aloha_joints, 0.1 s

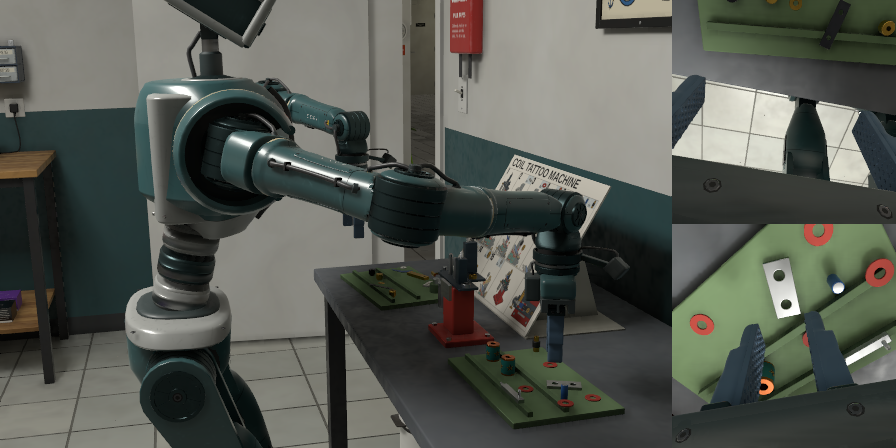R joints 77 56 -88 87 -97 81 -126, 497 -335 918, 0 -1 -100, -37 -93 1, 31. L joints 102 70 -107 136 -91 83 -115, 314 252 990, -1 0 -100, -1 -100 0, 110. Torso joints 443. Base. Camera -25 -1442 1379, 17 96 -22, 98 -18 -3
[1.773, 1.221, -1.875, 2.368, -1.596, 1.444, -2.014, 1.00, 1.341, 0.972, -1.532, 1.524, -1.698, 1.422, -2.200, 0.28, 0.443, 0.000, 0.000, 0.000]

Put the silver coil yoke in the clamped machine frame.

[1.773, 1.221, -1.875, 2.368, -1.596, 1.444, -2.014, 1.00, 1.339, 0.974, -1.529, 1.520, -1.690, 1.418, -2.206, 0.28, 0.443, 0.000, 0.000, 0.000]
